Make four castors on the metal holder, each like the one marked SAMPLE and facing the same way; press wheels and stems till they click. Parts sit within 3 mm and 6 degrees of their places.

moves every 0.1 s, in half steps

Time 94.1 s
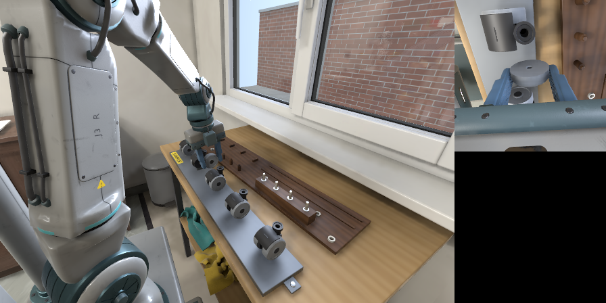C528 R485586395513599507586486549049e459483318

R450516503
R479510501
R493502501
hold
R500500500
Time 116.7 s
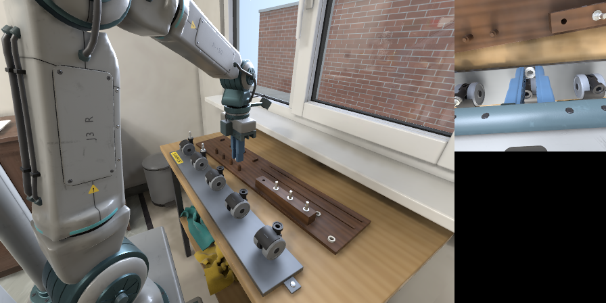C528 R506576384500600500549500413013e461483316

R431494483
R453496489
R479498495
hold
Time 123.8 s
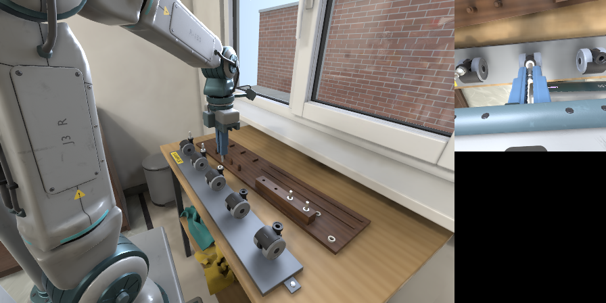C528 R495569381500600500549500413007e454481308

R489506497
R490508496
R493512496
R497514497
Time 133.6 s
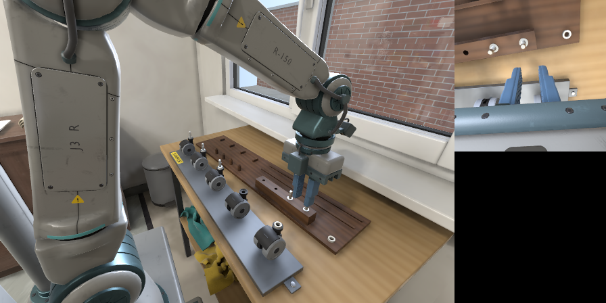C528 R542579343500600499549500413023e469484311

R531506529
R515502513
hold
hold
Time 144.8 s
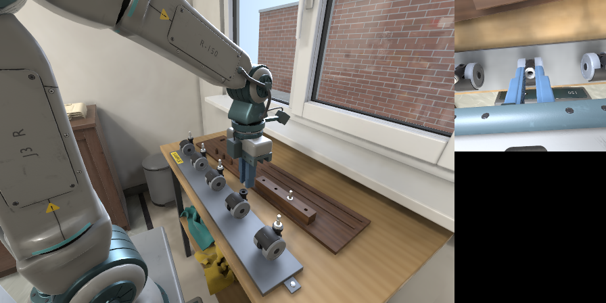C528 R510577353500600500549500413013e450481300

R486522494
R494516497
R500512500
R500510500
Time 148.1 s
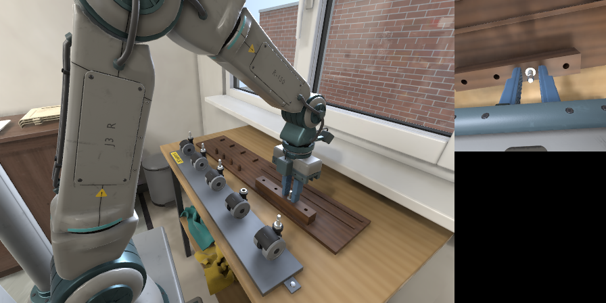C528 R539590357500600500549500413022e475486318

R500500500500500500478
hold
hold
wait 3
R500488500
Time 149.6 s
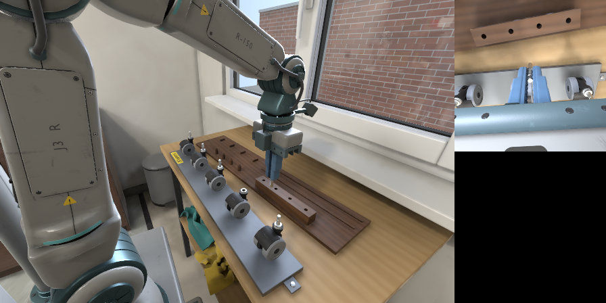C528 R523572355501600500549500413007e458481305

R422480492
R444486493
R465490495
R484496498
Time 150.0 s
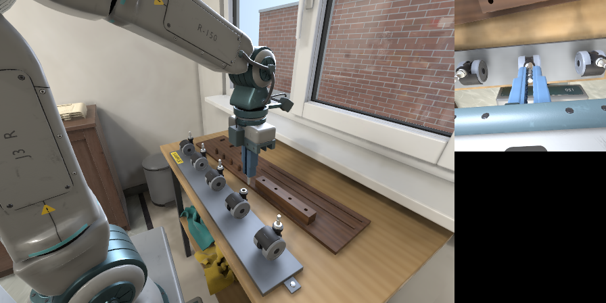C528 R511569354500600500549500413007e449481298

R494498500
hold
hold
R496504499
R494508497
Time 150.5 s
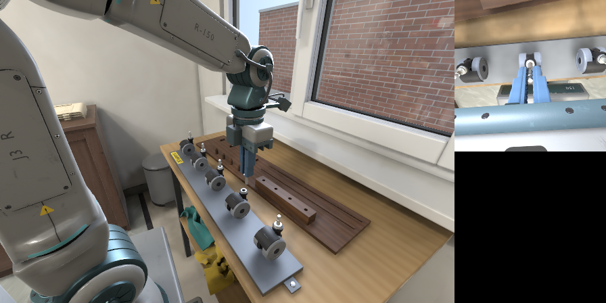C528 R510569353500600500549500413007e448481298

R492508497
R490508496
R494510497
R499514499
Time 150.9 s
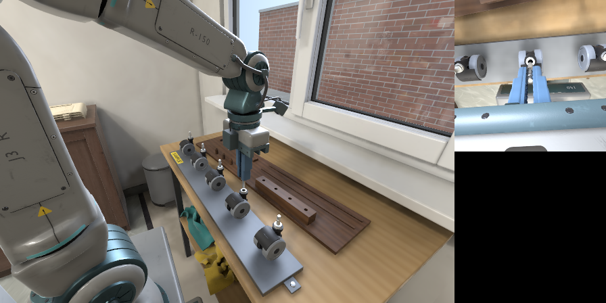C528 R508571353500600500549500413007e447481297

R500520500
R499522499
R500528500
R500534500
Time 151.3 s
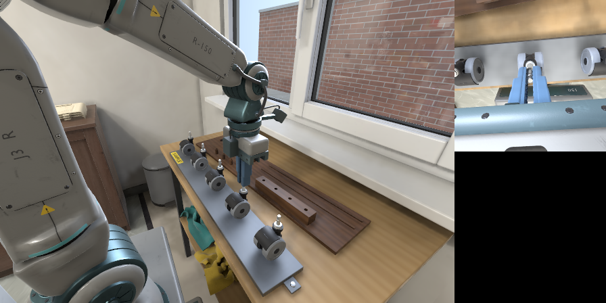C528 R508575353500600500549500413007e449481299

R500536500
R500530500
R499522499
R499518499
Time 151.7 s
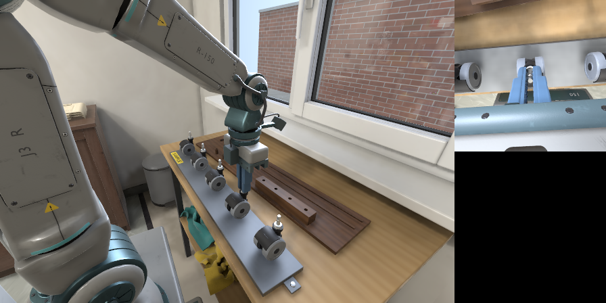C528 R509579353501600500549500413007e450481300

R497504497
R497492497
R497490497
hold
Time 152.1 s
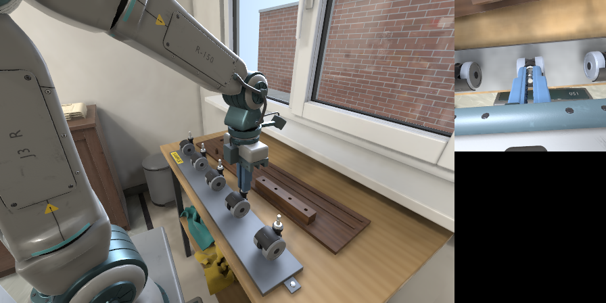C528 R508578353501600500549500413007e450481299

hold
R499498501
hold
R500504500
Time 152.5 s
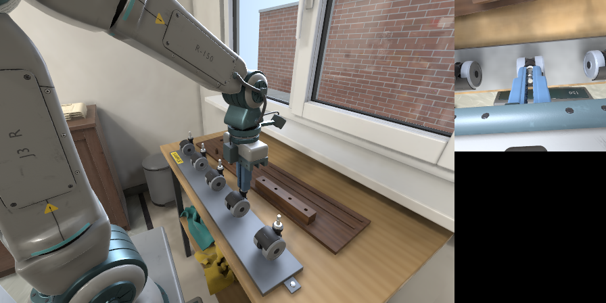C528 R508578353500600500549500413007e450481299

R500508500501500501513
R500508500
hold
hold
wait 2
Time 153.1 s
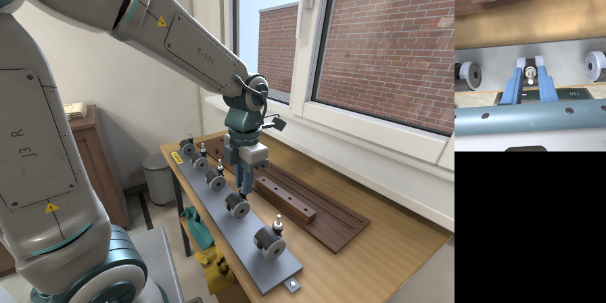C528 R508579353500600500549500413020e450481300

R500488500
R499472499500500500540
R499448499500500500540
R500428500500500500540
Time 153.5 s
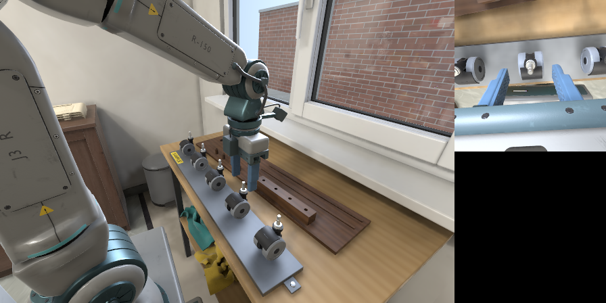C528 R508572352500600500549500413068e448481298

R501418501500500500531
R500420500e489502480
R500440500
R500460500
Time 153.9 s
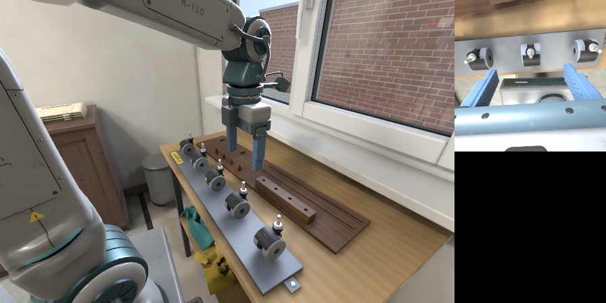C528 R508558353500600501549501413090e445481294

R501482499
hold
R500500500
hold
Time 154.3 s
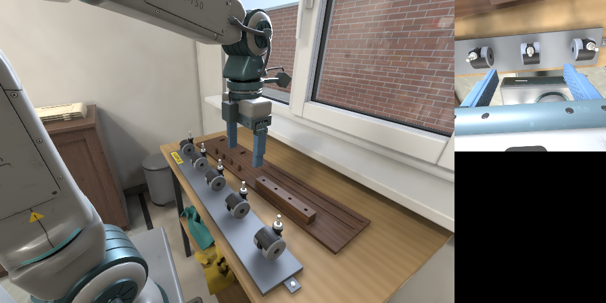C528 R508555353500600500549500413090e445481293

hold
hold
hold
hold
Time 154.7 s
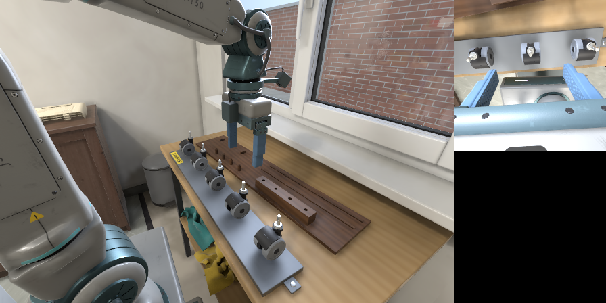C528 R508555353500600500549500413090e445481293

hold
hold
hold
hold
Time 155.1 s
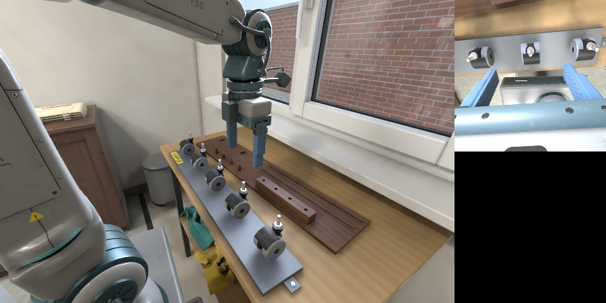C528 R508555353500600500549500413090e445481293

done
